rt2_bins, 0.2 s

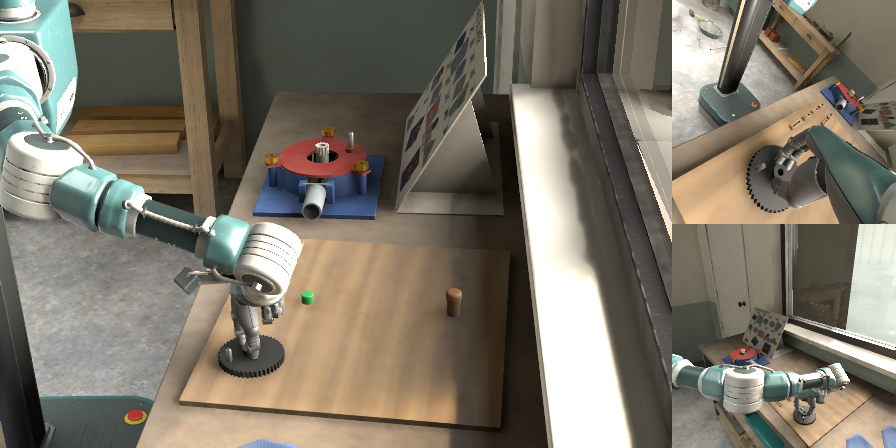R 460 -477 34, -1 0 -100, -25 97 0, 16, tips 15 31 124, 24 61 125, 6 62 125, -10 40 61, -21 41 55. Base. Camera 620 -1741 906, -2 88 -47, 100 1 -3

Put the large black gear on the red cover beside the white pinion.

0 128 128 129 128 128 128 252 128 128 128 128 128 128 128 128 128 128 128 126 127 128 127 128 128 128
